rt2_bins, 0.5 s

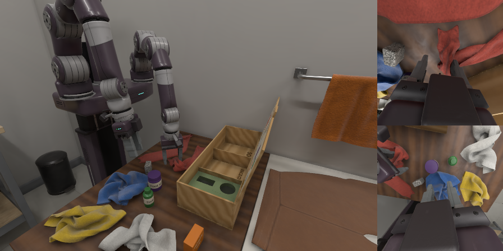R 376 -209 192, 17 7 -98, 36 -93 0, 35. L 399 -23 45, 0 0 -100, 73 69 0, 60. Base. Camera 813 -585 532, -46 79 -41, 87 50 -1

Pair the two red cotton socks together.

0 128 128 128 128 128 128 161 124 140 173 128 126 72 123 128 128 128
